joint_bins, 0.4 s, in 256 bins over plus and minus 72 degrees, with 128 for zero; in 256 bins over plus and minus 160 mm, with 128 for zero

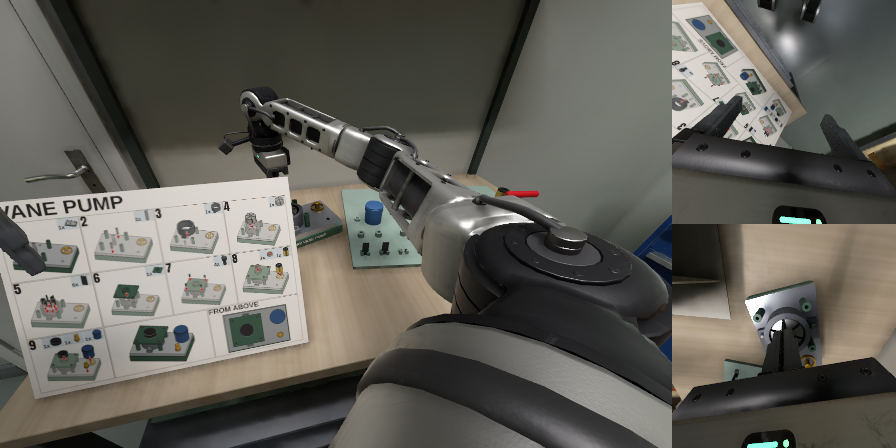R joints 82 47 -64 61 -105 105 -58, 542 -394 140, 0 0 -100, 93 -36 0, 3. L joints 108 18 -76 90 -72 109 -103, 402 39 288, 0 0 -100, 0 100 0, 110. Torso joints 429. Base. Head -52 36. Camera 94 -69 437, 50 -64 -59, -79 -62 0

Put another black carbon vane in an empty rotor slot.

127 128 128 128 128 127 128 0 128 128 128 128 128 128 128 255 128 128 128 128 128 128
